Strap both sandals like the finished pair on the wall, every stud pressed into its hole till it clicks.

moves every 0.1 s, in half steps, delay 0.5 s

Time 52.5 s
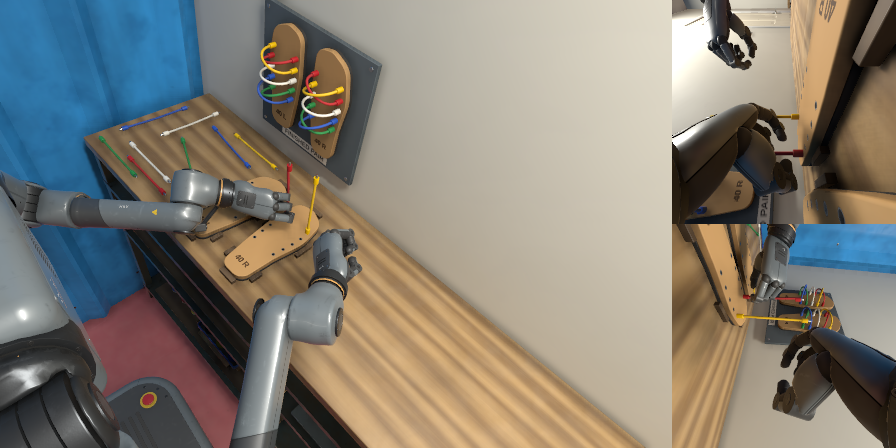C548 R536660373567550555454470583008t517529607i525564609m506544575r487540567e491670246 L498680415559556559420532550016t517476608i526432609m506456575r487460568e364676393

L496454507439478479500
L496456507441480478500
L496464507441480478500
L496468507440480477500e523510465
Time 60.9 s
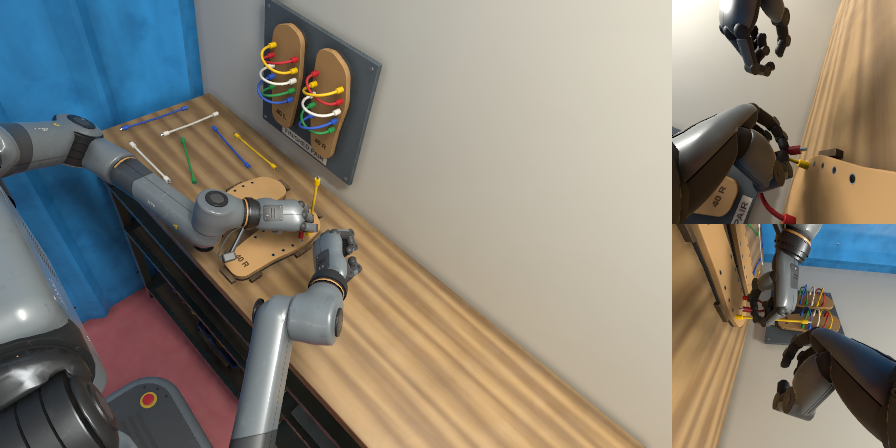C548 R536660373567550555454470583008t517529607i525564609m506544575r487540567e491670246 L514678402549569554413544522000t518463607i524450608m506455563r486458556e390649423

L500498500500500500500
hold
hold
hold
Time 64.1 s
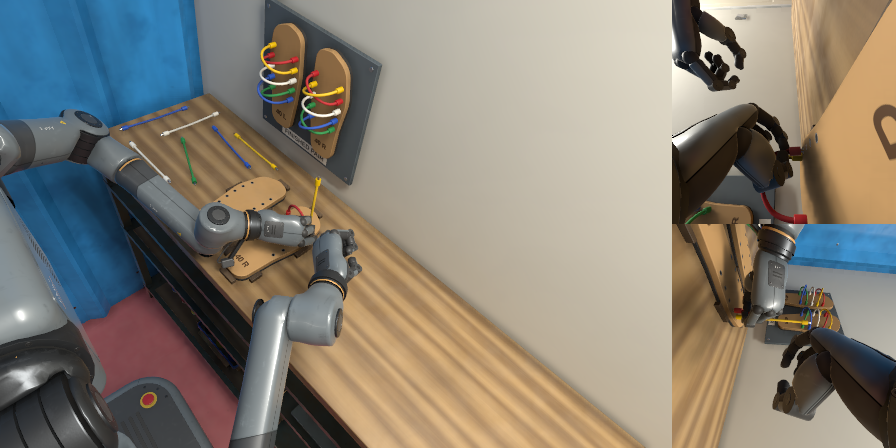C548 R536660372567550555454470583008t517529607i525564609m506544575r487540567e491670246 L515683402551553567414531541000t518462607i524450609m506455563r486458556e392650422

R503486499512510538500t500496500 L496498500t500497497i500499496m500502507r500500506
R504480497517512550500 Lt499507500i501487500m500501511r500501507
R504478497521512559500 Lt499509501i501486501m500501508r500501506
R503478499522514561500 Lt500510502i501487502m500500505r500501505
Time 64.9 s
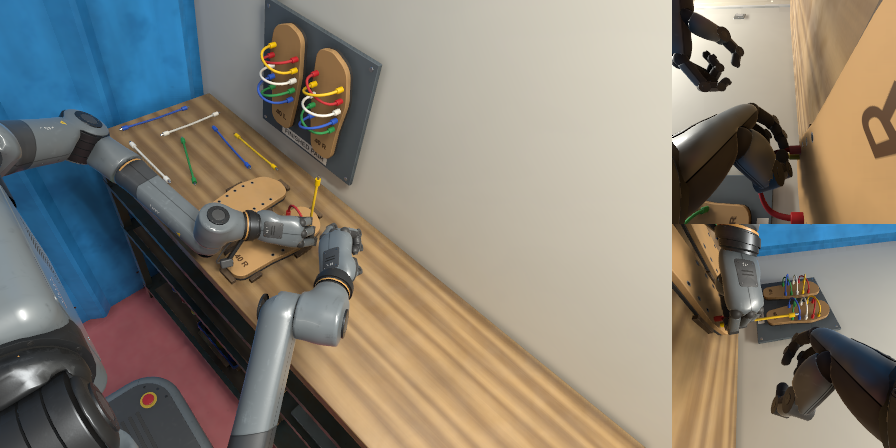C548 R536657372553563557474449582015t517525607i526568609m506544575r487540567e487674251 L514683402551554567414530541000t517465606i525443608m506457572r487459563e392649422

R496490512524512562500e461522552 L480464474500504500500
R493492514524512562500e460518549 L487446491500508500500e490466519
R491494518523510564500e472510532 L490436524498512499500e471446530
R490496519524510562500e482506517 L488434557499514497500e449434532
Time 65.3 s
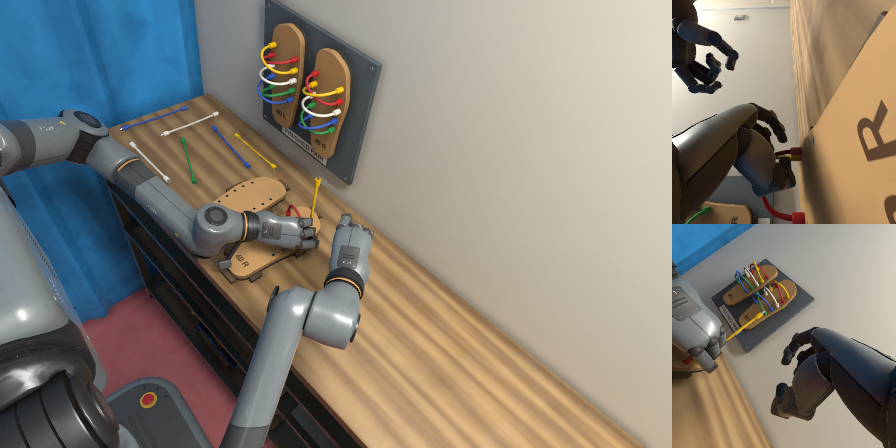C548 R535654373525572565512432572015t517524607i526568609m506544575r487540567e480681261 L513682400551554567414530541009t517472608i526436609m506457575r487460566e391650422

R486498522524510562500e487504507 L474444584499514497500e427432527
R484498526524510565500e490502502 L460458597501514498500e411436514
R483500527524508565500e488502501 L451474601502512496500e407450501
R480502530525508563500e484504505 L446484603502510496500e411470489
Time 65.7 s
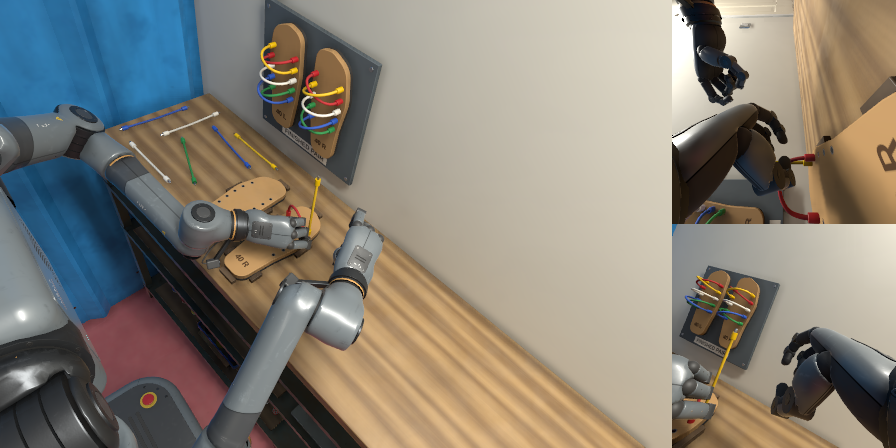C548 R533651376497565576552436557015t517524607i526568609m506544575r487540567e473684270 L509673396554554565416531545009t517471607i525436609m506457575r487460566e387643426

R479504532525508563500e478506511 L444492602503510499500e415498477
R477504535525508563500e475506516 L445496600503510499500
R478508538524506565500e471504521 L444500597503508499500
R477508540524506565500e466504525 L446502589503506499500
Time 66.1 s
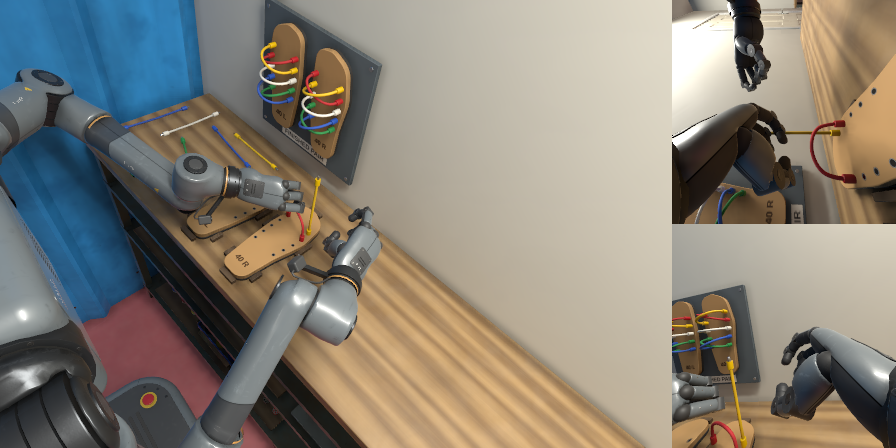C548 R529650382476543587582461542015t517524607i526568609m506544575r487540567e470685271 L503662414562552559422532554009t517471607i525436609m506457575r487460566e369629430

R475510543525506560500e467504528 L460500567501506498500
R474510545523504555500e471502530 L475500543501504498500
R478506542517504541500e477500531 L489498521
R483504541509502525500e487498529
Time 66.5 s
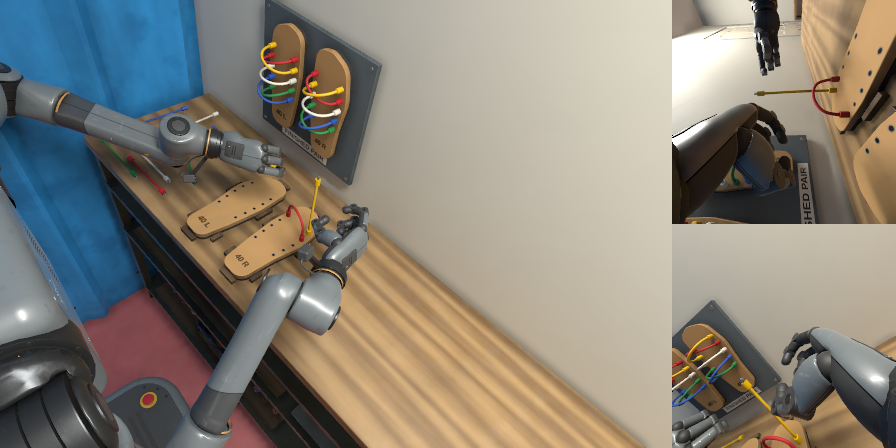C548 R524650390467511594594497533015t517524607i526568609m506544575r487540567e465686275 L490660436566551555426531560009t517471607i525436609m506457575r487460566e353633423

R488502532e498498521
R494502520501500503500e503498511 L501500498
R498500508e504500505
R499500502e502500501
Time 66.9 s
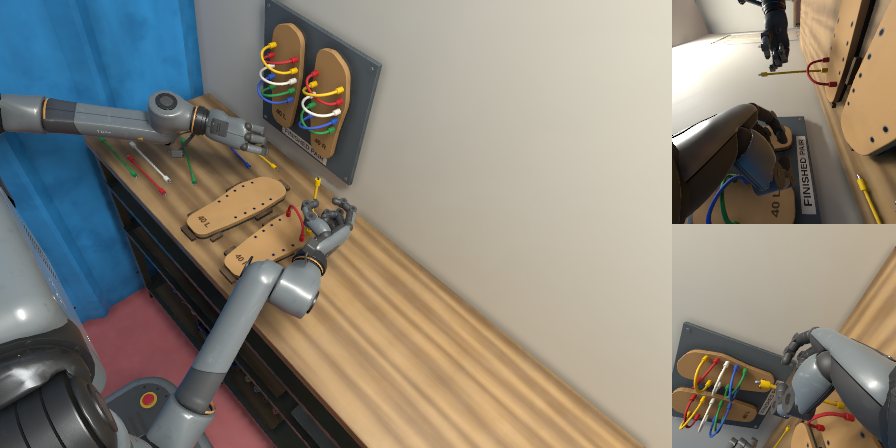C548 R519651399472481594589532532015t517524607i526568609m506544575r487540567e458687281 L482660449569550553429531563009t517471607i525436609m506457575r487460566e348639419

hold
hold
R497502505504500497500t500503500i500498500
R495502509506500497500t500505500i499496500e503500499
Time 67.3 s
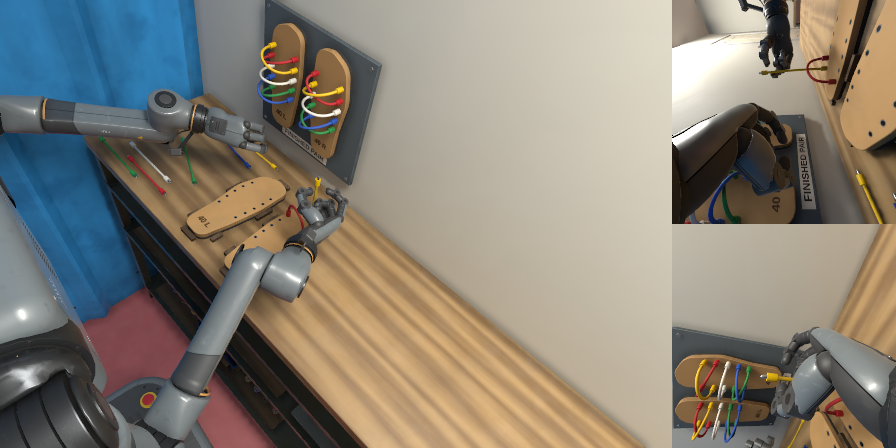C548 R517651406475477594586538533015t517524607i526568609m506544575r487540567e459686284 L482660449569550553429531563009t517471607i525436609m506457575r487460566e348639419

R495500509i499496500e506500497
R497500505i499496500e509500496
Ri499496500e505500498
Rt500501500i499495500
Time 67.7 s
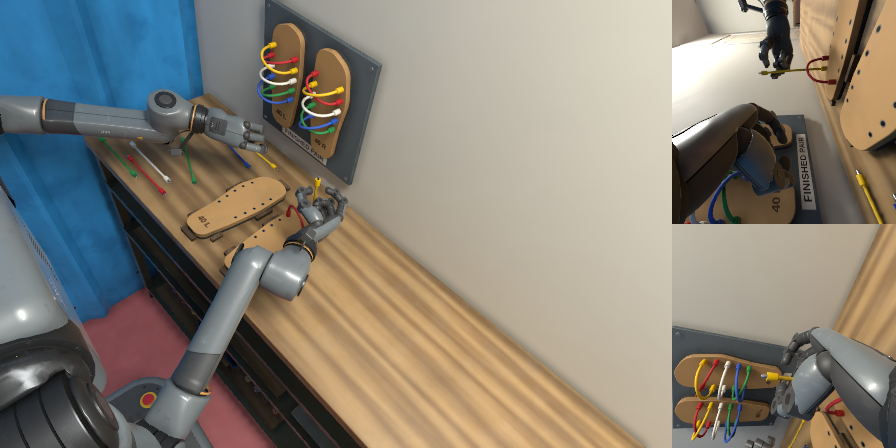C548 R516651406474476594587537533014t517525607i526568609m506544575r487540567e458686284 L482660449569550553429531563009t517471607i525436609m506457575r487460566e348639419

Rt500502500i500495500
Rt500503500i500495500
Rt500503500i500495500
Rt500503500i500495500
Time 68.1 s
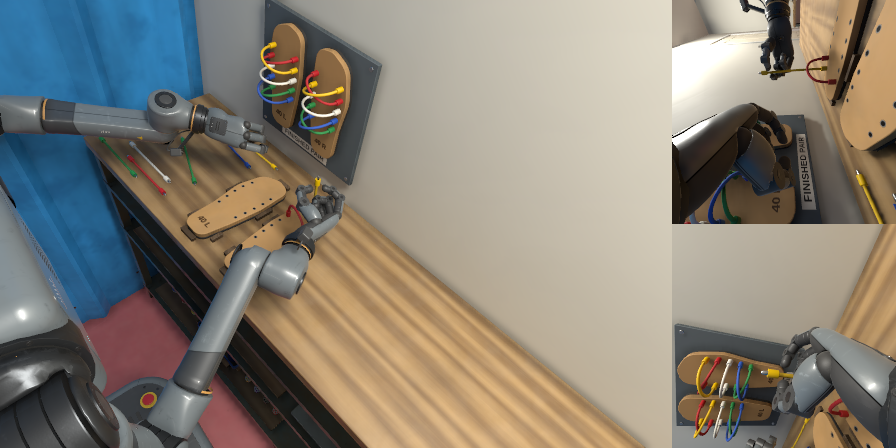C548 R516651407474475593587536534007t517529607i525563609m506544575r487540567e460686284 L482660449569550553429531563009t517471607i525436609m506457575r487460566e348639419

Rt500503500i500495500
Rt500504500i500495500
Rt500504500i500495500
Rt500505500i500495499
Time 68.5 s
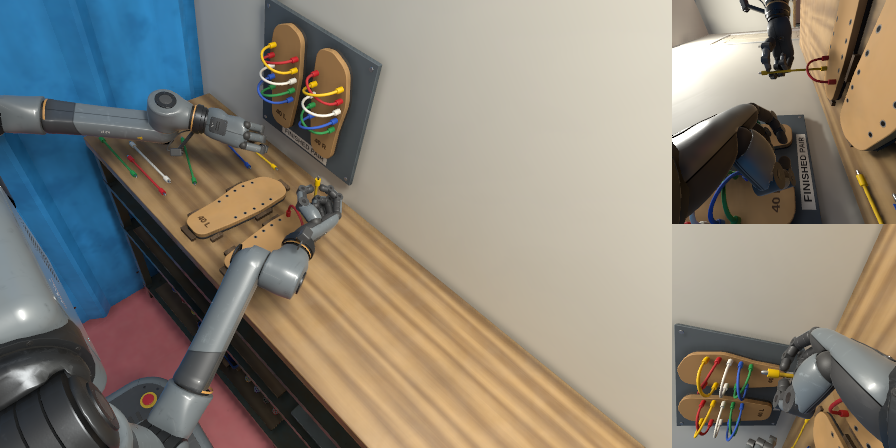C548 R516651407474475593587536534001t517532608i525557609m506544575r487540567e460686284 L482660449569550553429531563009t517471607i525436609m506457575r487460566e348639419

Rt500501499i500499499
Rt502513493i499489492m500500498r500500499
Rt504523486i499480483m500500497r500500497
Rt506530479i498474476
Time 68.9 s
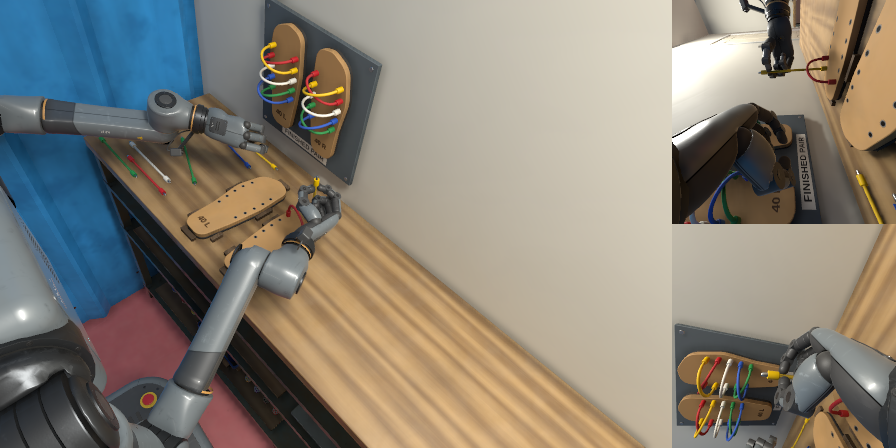C548 R516651407474475593587536534000t517534608i524552610m506544575r487540567e460686284 L482660449569550553429531563009t517471607i525436609m506457575r487460566e348639419

Rt504526483i498477480m500500497r500500497
Rt503522487i498480484m500500497r500500497
Rt502517490i499483488m500500497r500500497
Rt501514492i499486490m500500497r500500497
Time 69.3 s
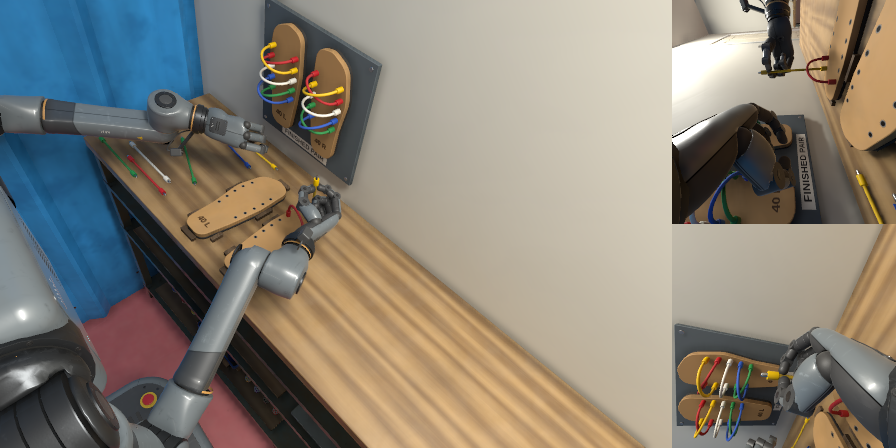C548 R516651407474474593587536534000t518535608i524552609m506544574r487540565e460686284 L482660449569550553429531563009t517471607i525436609m506457575r487460566e348639419

Rm500500497r500500497
Rm500500497
Rm500500497r500501497
R498500499501500498500m500500497
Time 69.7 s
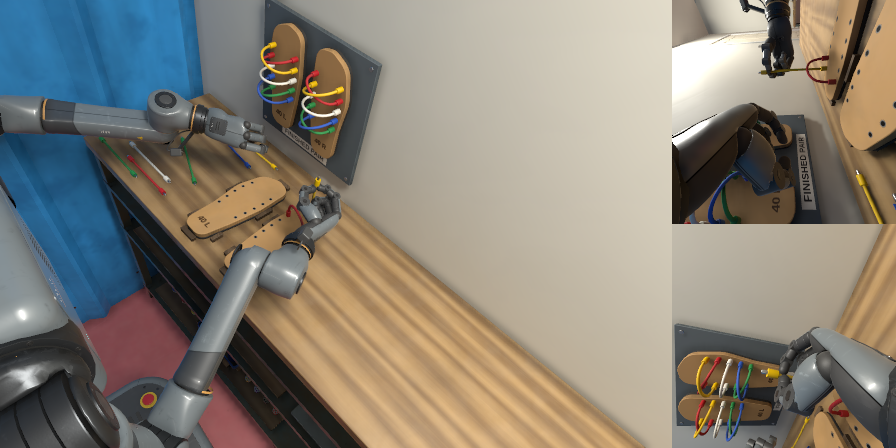C548 R516651407474474593587536534000t518536608i524551609m506544570r487540562e460686284 L482660449569550553429531563009t517471607i525436609m506457575r487460566e348639419

R487500502496500486500e512500490
R477498506489500474500m500501498r500502499e525498484
R472500506485500465500e534498479
R469502506484498462500e542496477
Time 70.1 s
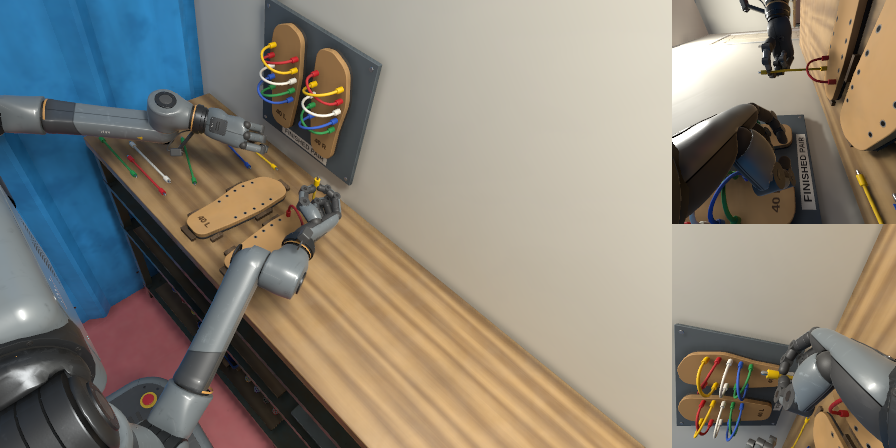C548 R516651407474474593587536534000t518536608i524551609m506544566r487541558e460686284 L482660449569550553429531563009t517471607i525436609m506457575r487460566e348639419

R467506507482496461500e545494479
R464508508481496458500e530494486
R464510508480496456500
R467512507480496453500
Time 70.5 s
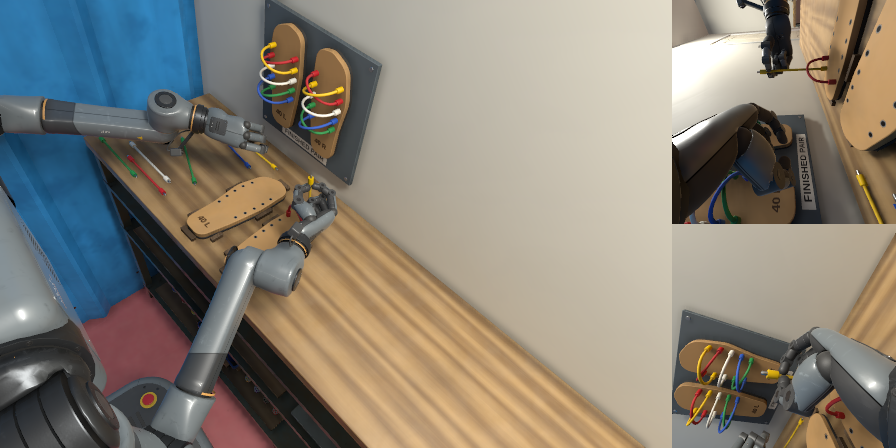C548 R511651408471486595592522532000t518536608i524551609m506545563r486543556e464686281 L482660449569550553429531563009t517471607i525436609m506457575r487460566e348639419

R469514508479494450500
R470518509477494449500
R471522507476494447500
R473522508476492447500e555480495
